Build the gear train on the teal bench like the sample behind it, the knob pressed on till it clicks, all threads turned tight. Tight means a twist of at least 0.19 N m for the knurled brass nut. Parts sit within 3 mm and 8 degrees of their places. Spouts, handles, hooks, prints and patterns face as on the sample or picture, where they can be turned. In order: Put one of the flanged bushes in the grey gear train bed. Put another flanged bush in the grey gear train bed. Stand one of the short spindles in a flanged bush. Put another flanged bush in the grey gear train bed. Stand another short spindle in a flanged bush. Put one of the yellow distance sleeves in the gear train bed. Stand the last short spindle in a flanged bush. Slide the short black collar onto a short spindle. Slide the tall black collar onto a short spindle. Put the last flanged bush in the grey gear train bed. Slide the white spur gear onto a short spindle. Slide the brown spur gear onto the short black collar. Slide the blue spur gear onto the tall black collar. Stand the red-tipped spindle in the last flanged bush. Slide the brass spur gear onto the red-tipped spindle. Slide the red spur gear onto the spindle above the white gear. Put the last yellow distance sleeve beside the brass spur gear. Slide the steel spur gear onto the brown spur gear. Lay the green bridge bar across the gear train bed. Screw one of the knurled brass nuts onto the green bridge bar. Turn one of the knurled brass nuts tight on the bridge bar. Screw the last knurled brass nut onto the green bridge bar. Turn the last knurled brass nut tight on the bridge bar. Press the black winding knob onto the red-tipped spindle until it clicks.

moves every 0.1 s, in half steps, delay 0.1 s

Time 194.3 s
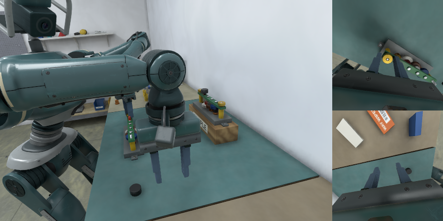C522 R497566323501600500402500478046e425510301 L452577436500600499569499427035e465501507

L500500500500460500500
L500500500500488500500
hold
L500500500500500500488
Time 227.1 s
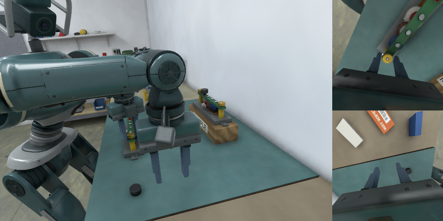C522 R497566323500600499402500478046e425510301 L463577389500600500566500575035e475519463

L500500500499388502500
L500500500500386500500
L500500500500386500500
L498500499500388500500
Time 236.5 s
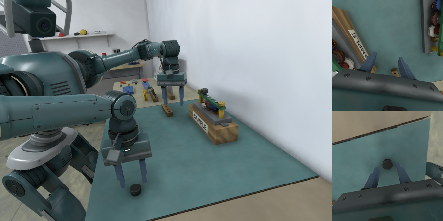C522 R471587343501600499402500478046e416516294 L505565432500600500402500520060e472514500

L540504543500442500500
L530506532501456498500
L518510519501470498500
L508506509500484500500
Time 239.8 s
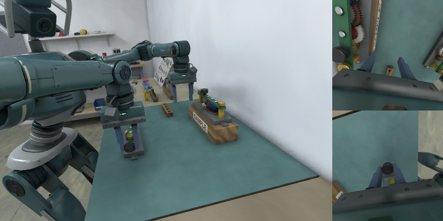C522 R467570367501600499402500479030e427506304 L513567441500600500403500478060e471515502

R476490602
R475494604e554474573
R477494605
R478494603
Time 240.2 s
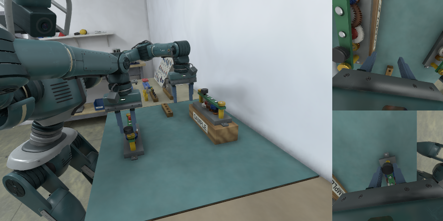C522 R462569389501600499402501479030e439501319 L513567441500600500403500478060e471515502

R476494602
R476496602
R478498603
R479500599e526490595
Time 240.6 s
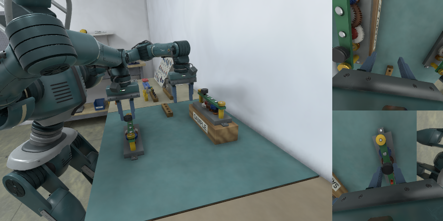C522 R458568411501600499402500479030e449498339 L513567441500600500403500478060e471515502

R479504589e517492586
R486512561
R494518533
R497514513
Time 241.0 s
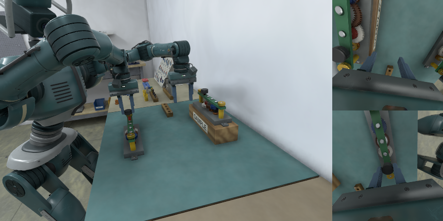C522 R455570426501600499402501479030e452498353 L513567441500600500403500478060e471515502

hold
hold
hold
hold
R500504500
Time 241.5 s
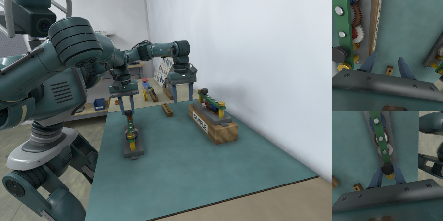C522 R455571426501600500402501479030e452499353 L513567441500600500403500478060e471515502

R501508498
R501510498
R500510500
R499512502
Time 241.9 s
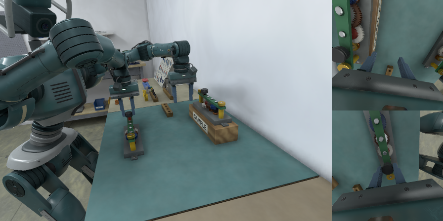C522 R455573426501600500402501479030e452499353 L513567441500600500403500478060e471515502

R499512502
R500512500
hold
hold
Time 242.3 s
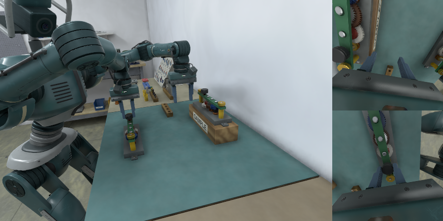C522 R455575426501600500402501478030e453501353 L513567441500600500403500478060e471515502

R500508500
R500514500
R500520500
R501524498
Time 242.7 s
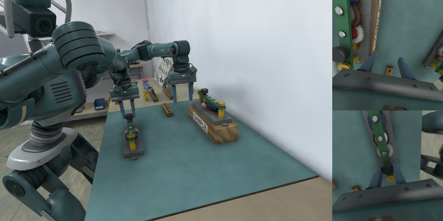C522 R455575426501600500402501479030e453501354 L513567441500600500403500478060e471515502

R500528500
R498530499
R500532497
R500534497
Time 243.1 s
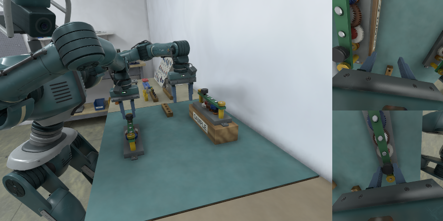C522 R455575426502600500402502479030e453501354 L512567441500600500403500478060e471515502

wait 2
R500524497
R500514497
R501508498
R500504500
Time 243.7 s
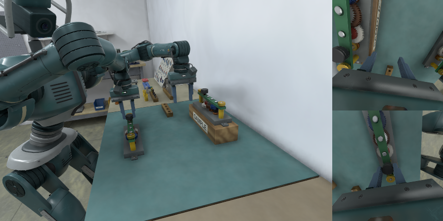C522 R455575426501600500402501479030e453501353 L513567441500600500403500478060e471515502

hold
hold
R500500500
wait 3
R500500500500500500510 L486492517
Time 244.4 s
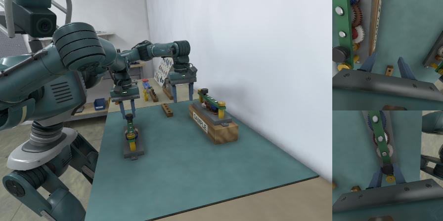C522 R455575426501600500402501478030e453501354 L513567441500600500403500478060e471515502

R500498500 L473482537
R500484497 L459470560
R502468491500500500520 L449464572
R508458465 L443460580
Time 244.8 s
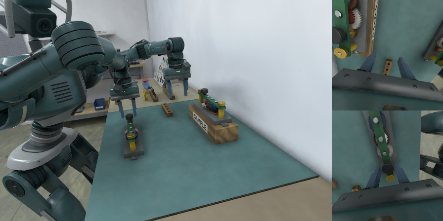C522 R455572425501600500402501478049e452499352 L505561452500600500403500478060e464513515

R515456437 L442460581500500500500
R522460415 L444464578
R523464405 L448470574
R523468402 L459484557
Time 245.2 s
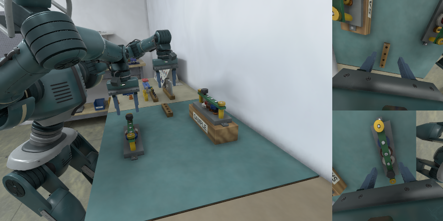C522 R458563409501600500402501478060e447497335 L493553469501600499403501478060e452513530

R524470401 L470496540
R524472401e452500420 L484502520
R524474401e448502424
R524476401e449508430
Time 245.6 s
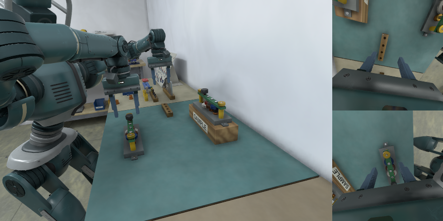C522 R463557388501600500402501478060e436498317 L489553474500600500402500478060e448515534

R525476399e448512434
R523480405
R521484414
R517494431
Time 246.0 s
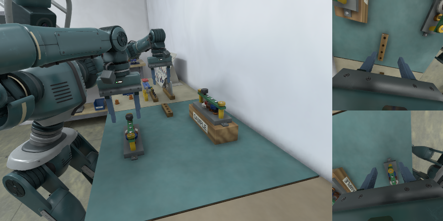C522 R467552367500600500402500478060e425501305 L489553474500600500403500478060e448514534

R513502456
R505504478
hold
hold
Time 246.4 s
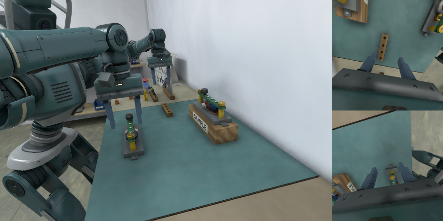C522 R469552361500600500402500478060e422503302 L489553474500600500403500478060e448514534

R502500501
hold
hold
hold
hold
